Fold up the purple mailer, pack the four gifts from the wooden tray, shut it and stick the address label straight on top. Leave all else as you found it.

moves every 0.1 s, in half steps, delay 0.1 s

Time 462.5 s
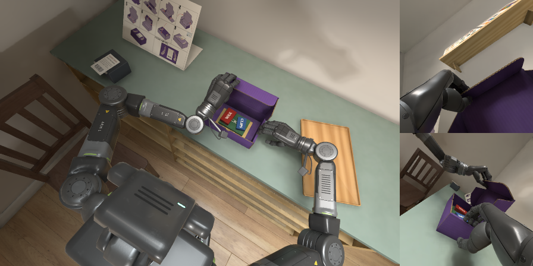C566 R576685325458584533432446550043t515517624i521575625m504576625r488576622l473578610e598665225 L539645361561527575482596480000t515462624i522449626m503449626r488450622l472451609e429655343

L480520461501500496500
Rm500492500 L480524461504500495500
L481528464503498497500
L482528468503498497500
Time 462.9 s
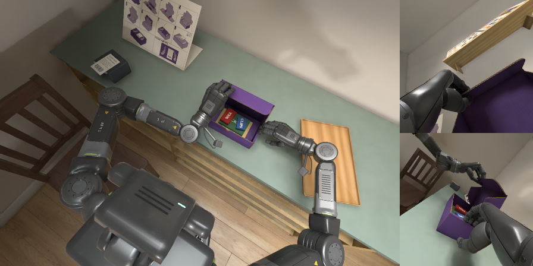C566 R576685325458584533432446550043t515517624i521575625m504576625r488576622l473578610e598666225 L534647354561524575485597482000t515462624i522449626m503449626r488450622l472451609e427657343

L486522475502500499500
L492518485
L496512493500500500500t505482493i498509496m501506496r500503498e502502499
hold
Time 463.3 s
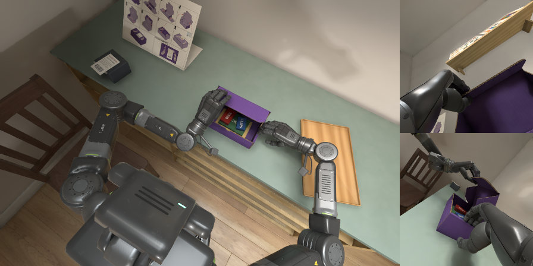C566 R576685325458584533432446550044t515517624i521575625m504577626r488576622l473578610e598666225 L531650349562520576487598485000t515462624i522449626m503449626r488449622l473451609e426661342

Lm501507496l499499500
Rm500491499
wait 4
L501506498
hold
hold
Rm500490498
hold
hold
hold
